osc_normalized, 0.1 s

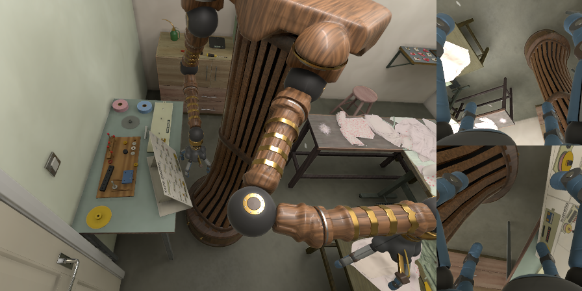R 194 -128 94, 1 1 -100, 32 -95 -1, 160, tips 0 -90 179, 90 0 179, 0 89 179, -89 0 179. L 219 691 601, 0 0 -100, 94 -34 0, 195, tips 0 110 179, 110 0 179, 0 -110 179, -110 0 179. Base. Camera 734 451 1339, -48 -38 -79, -71 70 10

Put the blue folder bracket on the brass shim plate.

[-0.002, 0.001, -0.098, -0.012, 0.004, 0.012, -0.64, 0.000, 0.000, 0.000, 0.000, 0.000, 0.000, 0.000, 0.000, 0.000, 0.000, 0.000, 0.000, 0.000, 0.000, 0.000, 0.000, 0.000, 0.000, -1.00, 0.000, 0.000, 0.000, 0.000, 0.000, 0.000, 0.000, 0.000, 0.000, 0.000, 0.000, 0.000, 0.000, 0.000, 0.000]
